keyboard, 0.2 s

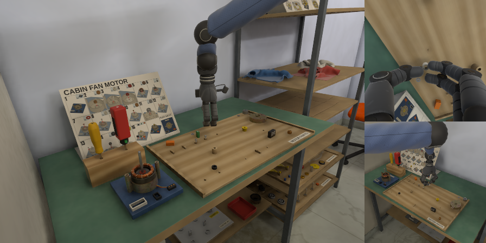R 85 383 867, 0 100 0, 8 0 -100, 5, tips 0 -15 159, 15 15 160, -15 10 159. Base. Camera 445, -3 39 92, 100 7 0

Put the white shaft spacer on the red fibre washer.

> a28 r13 s37 x4
